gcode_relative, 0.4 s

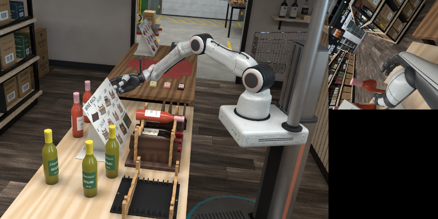R 712 -506 173, 75 64 -17, 55 -75 -35, 76, tips 21 18 177, 34 115 178, 9 115 178, -14 57 94, -30 55 84. Base. Camera 796 1380 897, -20 -89 -41, -98 19 6

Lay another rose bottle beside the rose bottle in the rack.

G91 G1 X36.4 Y6.6 Z-34.1 A-18.8 B-2.5 C6.4 S75.9
